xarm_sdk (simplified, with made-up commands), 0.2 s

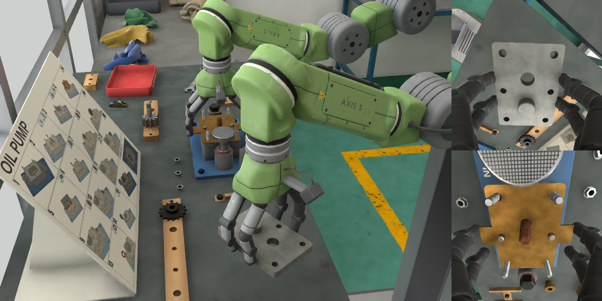R 492 -122 60, 0 -11 -99, 100 1 0, 116, tips 18 -66 146, 18 66 146, -18 62 147, -18 -63 147. L 467 308 108, 0 0 -100, 82 57 0, 78, tips 19 47 147, 18 -46 147, -18 -46 147, -18 47 147. Base. Camera 584 834 606, -10 -84 -54, -99 12 -2
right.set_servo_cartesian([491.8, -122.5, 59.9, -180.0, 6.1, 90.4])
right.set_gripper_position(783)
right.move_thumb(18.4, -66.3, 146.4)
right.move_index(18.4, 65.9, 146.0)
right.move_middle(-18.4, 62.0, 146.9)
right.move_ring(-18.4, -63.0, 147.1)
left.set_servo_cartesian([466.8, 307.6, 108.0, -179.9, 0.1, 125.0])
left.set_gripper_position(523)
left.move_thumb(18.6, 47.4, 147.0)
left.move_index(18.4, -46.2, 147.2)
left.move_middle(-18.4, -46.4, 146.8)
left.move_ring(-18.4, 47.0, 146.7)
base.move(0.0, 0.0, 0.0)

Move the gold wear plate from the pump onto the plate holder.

right.set_servo_cartesian([491.9, -122.4, 60.6, -180.0, 6.0, 90.4])
right.set_gripper_position(802)
right.move_thumb(18.4, -70.5, 146.6)
right.move_index(18.4, 66.9, 146.3)
right.move_middle(-18.4, 51.0, 146.4)
right.move_ring(-18.4, -52.4, 146.6)
left.set_servo_cartesian([466.7, 307.6, 109.0, -179.9, 0.1, 125.0])
left.set_gripper_position(422)
left.move_thumb(18.6, 23.5, 144.0)
left.move_index(18.4, -8.4, 140.2)
left.move_middle(-18.4, -4.6, 137.8)
left.move_ring(-18.4, 3.0, 136.7)
base.move(0.1, 0.1, 0.0)
